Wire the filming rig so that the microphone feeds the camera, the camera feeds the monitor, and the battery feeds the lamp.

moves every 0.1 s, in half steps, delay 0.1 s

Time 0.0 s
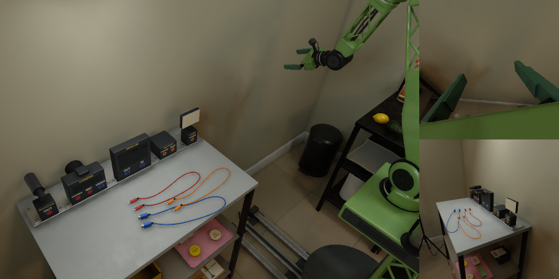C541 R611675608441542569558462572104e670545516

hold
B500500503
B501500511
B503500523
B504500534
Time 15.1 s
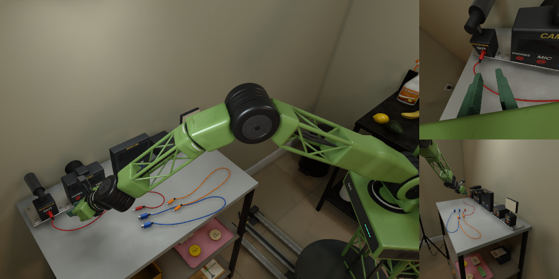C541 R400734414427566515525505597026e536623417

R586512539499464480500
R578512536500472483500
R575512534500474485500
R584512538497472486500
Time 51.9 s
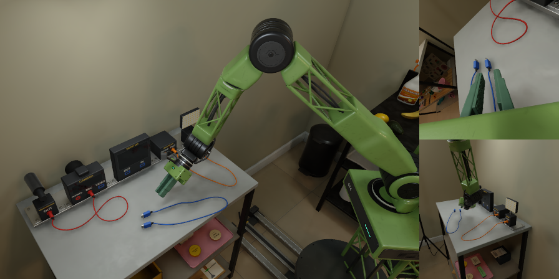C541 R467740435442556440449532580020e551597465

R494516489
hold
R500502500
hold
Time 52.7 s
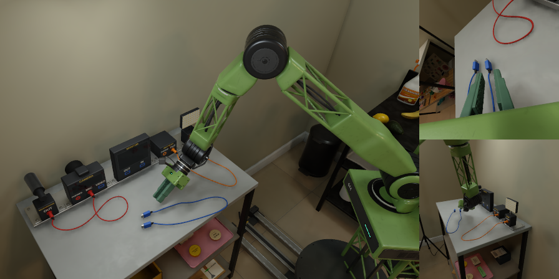C541 R466743433442554439448533579020e547602465

hold
hold
hold
R486506488491498494500
R469510476481498488500
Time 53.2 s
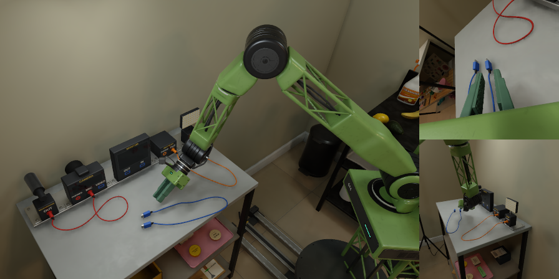C541 R466742433442554439448533579020e548602465

R460518471477498487500
R462516472481500488500
R470516477488500493500
R482516482494500498500
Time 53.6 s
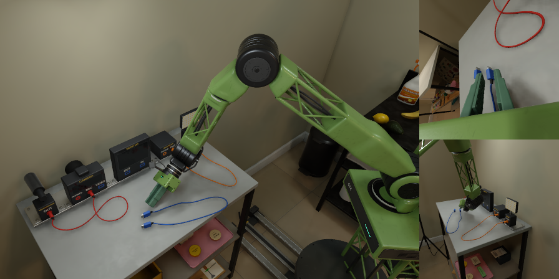C541 R458745427448550431451548573020e542610464

R492516493498500499500
R498516495
R503512497
R504508495
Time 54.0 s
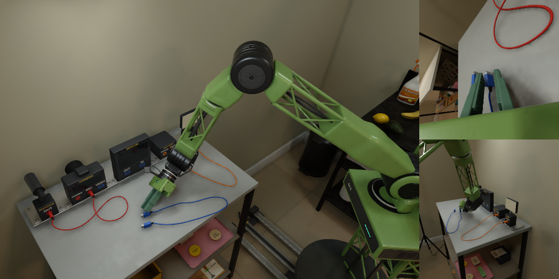C541 R456749425448549430451551571021e540614463

R507508492
R509510489504500502500
R509512489509500506500
R506514491516500509500
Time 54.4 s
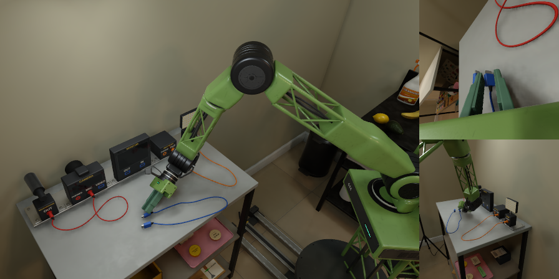C541 R457749423448548430451550571021e539614461

R503516497526500515500
R502512496533500520500
R501512498536500523500
R501514498536500523500
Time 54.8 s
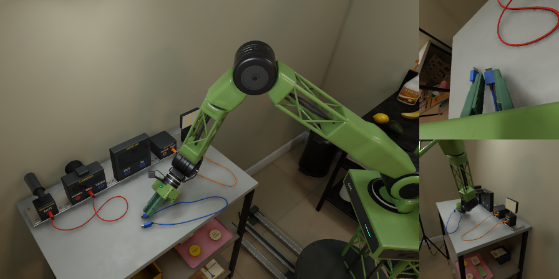C541 R458751422443552437447536577020e541611457

R501512498533500520500
R501512498528500516480
R501508498518498509500
R499506497507498503500
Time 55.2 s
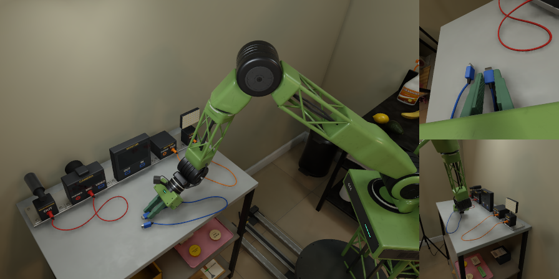C541 R458752422434556451444506583020e542609451

hold
hold
hold
hold
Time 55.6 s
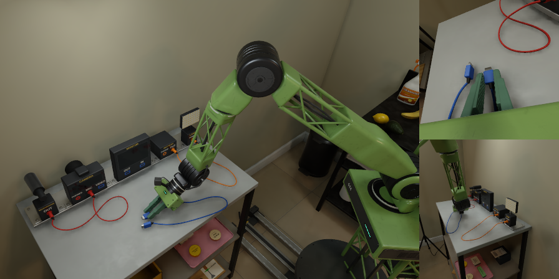C541 R458752422432557453444500583019e542608450

R499490497
R501476498501500498500
R503468503498504484500
R505470509495510470500
R504478510497514464500
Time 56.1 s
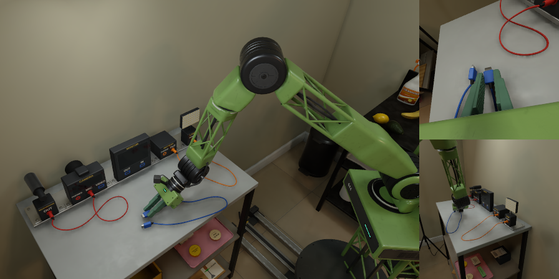C541 R458748422434560454444503583019e545604450

R506486513500516468500
R505494515503516471500
R505494515505518472500
R502494516507520477500
